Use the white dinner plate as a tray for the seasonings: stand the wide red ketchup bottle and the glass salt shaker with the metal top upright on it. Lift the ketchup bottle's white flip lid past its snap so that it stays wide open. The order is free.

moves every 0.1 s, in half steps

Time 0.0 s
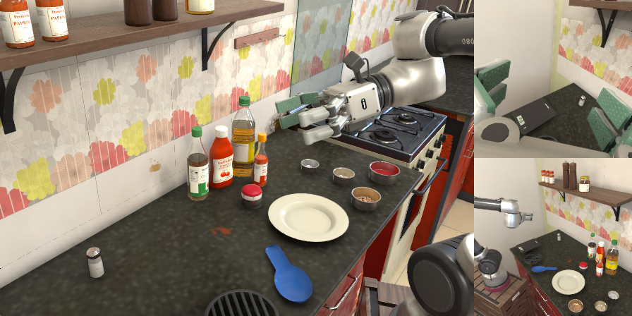C529 R526571413407526475480521596112

R503498499
R498500499504498500500
R490506502508492502500
R478514502514486503500
R469524508521480502500
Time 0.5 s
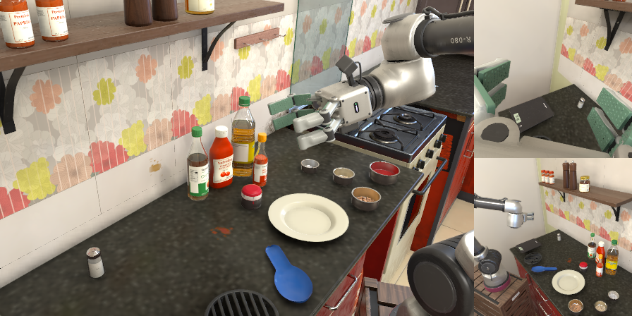C529 R523573414408527471473514595112

R461530509526476502500
R459534510529472502500
R457532509530472502500
R457532509529472504500
R457532509529474504500
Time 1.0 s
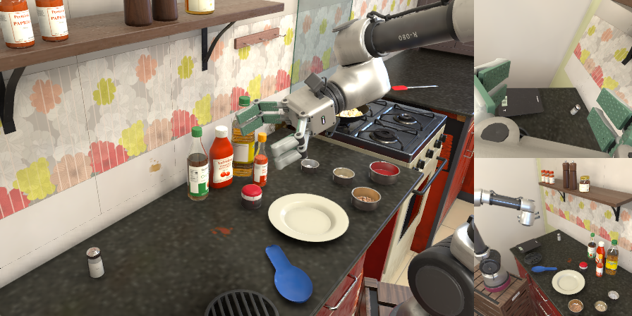C529 R511583417417535457451489586112

R458532512530474502500
R459532510530474502500
R457534509528472503500
R457534509528472503500
R458532512530474502500
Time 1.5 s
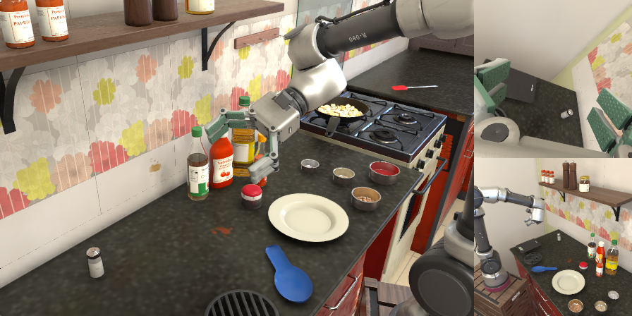C529 R500592420428545448432468566112

R459532510530474502500
R457532509530474502500
R456534511530474502500
R457532509529474504500
R457532509529474504500
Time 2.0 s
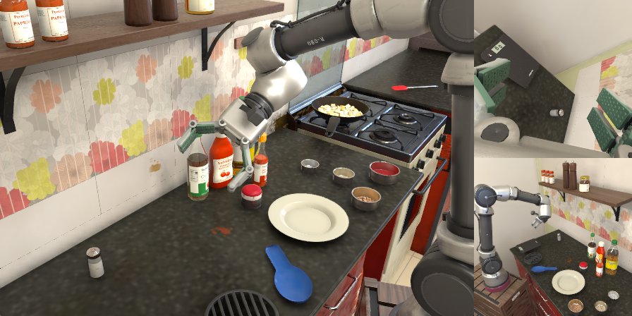C529 R488601423439558446421452537112

R457532509530474502500
R456532511530474502500
R456534511530474502500
R456534511530474502500
R457532509530474502500
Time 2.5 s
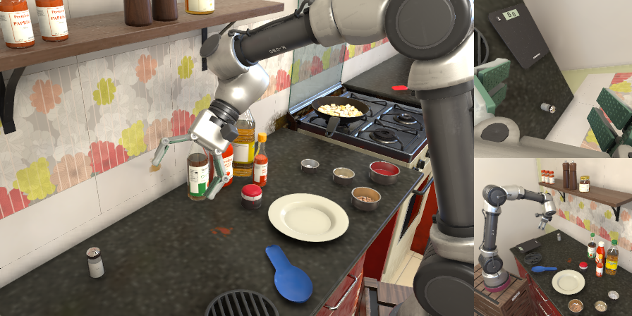C529 R476610426451571450417445503112

R457532509529474504500
R456532511529474504500
R456532511530472502500
R456532511532472503500
R456534511531474505500
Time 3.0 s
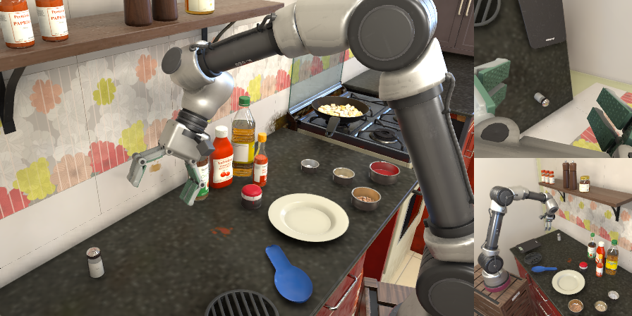C529 R465619429461582459422447467112

R455536512529474504500
R455538512530474502500
R453538511530474502488
R451536511531474505500
R452538513531474505500
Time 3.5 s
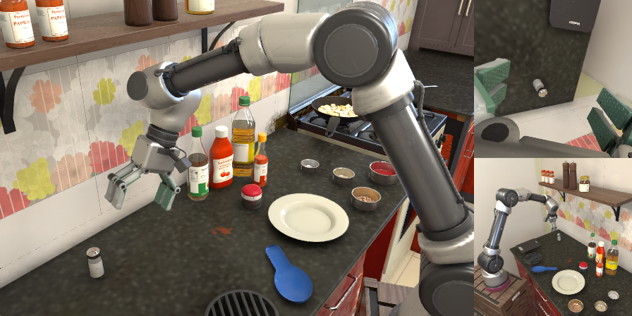C529 R452630433467590473435457437110

R452540513530474502500
R451542512530474502500
R451542512531474505500
R451542512531474505500
R450544514530474502500
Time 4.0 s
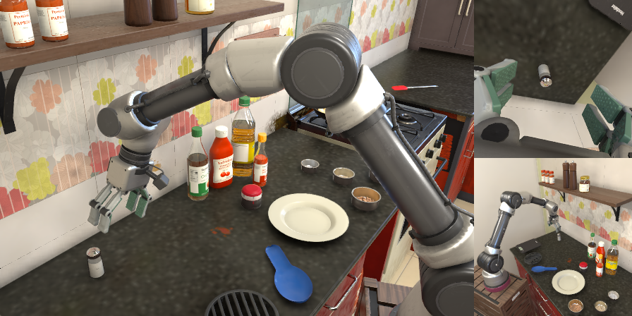C529 R439641437469595490454476414100

R448546513530474502500
R450544514529474504500
R452542513529474504500
R461536513525480504500
R471526507517486502500
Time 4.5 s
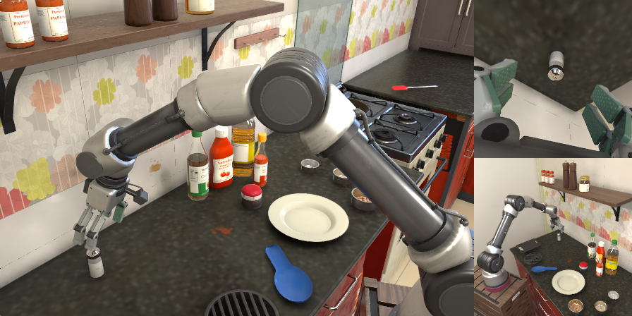C529 R426653440468594506475497403100

R485512503510492503500
R495502502
hold
hold
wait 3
R504494500
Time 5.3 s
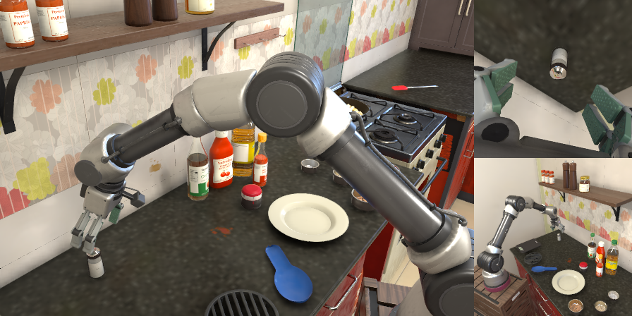C529 R425654441467594508477500403100

hold
hold
hold
R502510496500500500469
R498524495
R495544493500498500500
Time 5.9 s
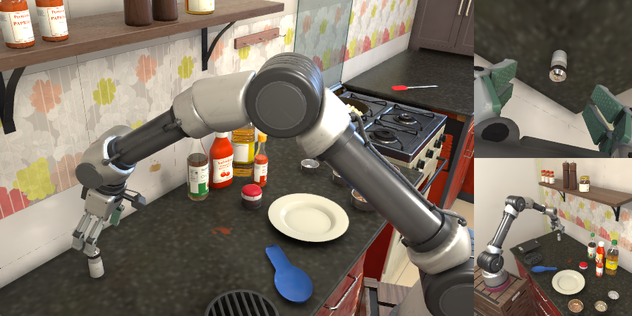C529 R425656440467594508477500403098

R493556492
R491564491
R489560494
R489544499
R493526501
